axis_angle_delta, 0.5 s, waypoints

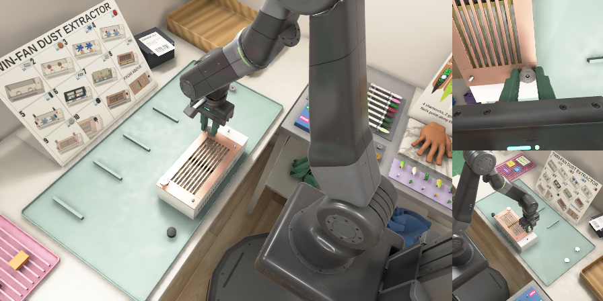R 463 -120 92, 0 0 -100, 100 -3 0, 24. Base. Camera 205 380 790, 21 -54 -82, -85 -51 12

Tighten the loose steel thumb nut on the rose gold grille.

position: 0.0 0.0 0.0; rotation: 0.00 0.00 -1.00 22.9; gripper: 1.0
base: 0.0 0.0 0.0
